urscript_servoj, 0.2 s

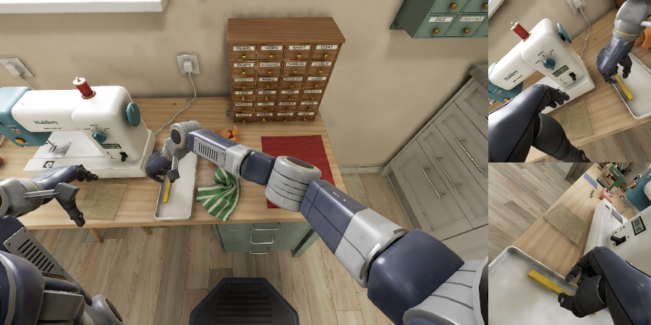R joints -29 63 -57 28 77 -52 -50, 470 264 276, 0 0 -100, -1 100 0, 10, tips 15 28 124, 15 64 125, 7 43 74, -10 40 66, -22 39 60. L joints 85 19 -38 131 34 -109 -14, 330 380 430, 0 0 -100, -98 -17 0, 96, tips 15 12 123, 21 -106 124, 4 -106 125, -13 -107 122, -28 -104 102. Torso joints 587. Base. Head 0 55. Camera 105 3 904, 57 0 -82, 0 -100 0
servoj([-0.5137, 1.0952, -0.9939, 0.4805, 1.3469, -0.9150, -0.8710]) # right
rq_move(228) # right
set_thumb([0.015, 0.028, 0.124]) # right
set_index([0.015, 0.064, 0.125]) # right
set_middle([0.007, 0.043, 0.074]) # right
set_ring([-0.010, 0.040, 0.066]) # right
set_little([-0.022, 0.039, 0.060]) # right
servoj([1.4890, 0.3250, -0.6628, 2.2805, 0.5887, -1.8951, -0.2450]) # left
rq_move(0) # left
set_thumb([0.015, 0.012, 0.123]) # left
set_index([0.021, -0.106, 0.124]) # left
set_middle([0.004, -0.106, 0.125]) # left
set_ring([-0.013, -0.107, 0.122]) # left
set_little([-0.028, -0.104, 0.102]) # left
set_torso([0.587])
set_base([0.000, 0.000, 0.0000])
set_head([0.0007, 0.9609])

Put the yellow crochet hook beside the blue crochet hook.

servoj([-0.5200, 1.0910, -0.9891, 0.4670, 1.3490, -0.9049, -0.8820]) # right
set_thumb([0.015, 0.029, 0.124]) # right
set_index([0.015, 0.065, 0.125]) # right
set_ring([-0.010, 0.041, 0.065]) # right
set_little([-0.021, 0.039, 0.060]) # right
set_base([0.000, 0.000, -0.0001])
